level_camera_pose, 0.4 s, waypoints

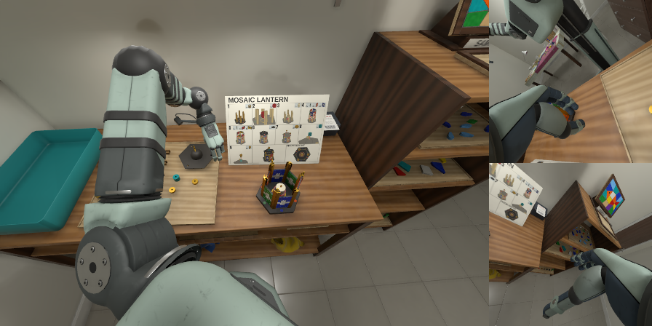R 402 262 81, 0 100 1, 55 -1 84, 81, tips 13 -10 103, 18 89 104, 3 90 105, -11 90 102. L -108 513 424, 5 100 -3, -48 5 87, 19, tips 13 -24 104, 20 -55 105, 6 -55 105, -8 -33 55. Base. Head 33 53. Camera 684, 0 80 60, 100 0 0
R601565270500600501555499584081t500500500i500500500m500500500r500500500 L473628356505600497452505587019t500500500i500500500m500500500r500500500 B500500500 E500500

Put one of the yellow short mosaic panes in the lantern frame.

R601565270501600500555499584081 L436642358502600498475502597019
